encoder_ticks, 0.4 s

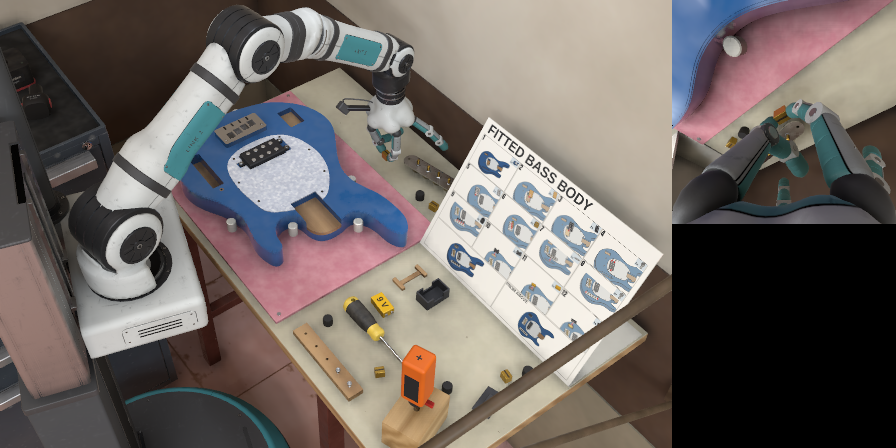R joints -25 50 76 0 53 11, 645 276 58, 0 0 -100, 97 25 0, 158, tips 0 27 99, 17 -5 149, 69 95 129, -69 95 129, -15 -5 148. Torso joints 665. Base. Camera 107 -1004 1354, 21 64 -74, 94 -33 -2
1761,2617,2918,2048,2653,2172,158,0,27,99,17,-5,149,69,95,129,-69,95,129,-15,-5,148,665,0,0,2048

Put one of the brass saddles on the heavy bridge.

1684,2508,3053,2047,2630,2243,158,0,27,98,13,-4,147,69,95,129,-69,95,130,-9,-5,146,665,0,0,2048
